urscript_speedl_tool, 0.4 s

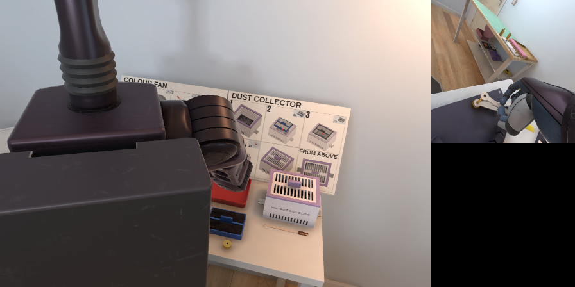R -265 677 706, -5 100 -3, -95 -5 -30, 0, tips 15 30 91, 17 46 92, 6 37 53, -8 34 48, -18 31 46. Base. Camera 722, 3 55 84, 100 -5 0

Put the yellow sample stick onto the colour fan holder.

speedl(in_tool([-0.001, -0.001, 0.012, 0.00, 0.00, 0.00]), a=5)
rq_move(255)
set_thumb([0.000, 0.000, 0.000])
set_index([0.000, 0.000, 0.000])
set_middle([0.000, 0.000, 0.000])
set_ring([0.000, 0.000, 0.000])
set_little([0.000, 0.000, 0.000])
set_base([0.000, 0.000, 0.000])
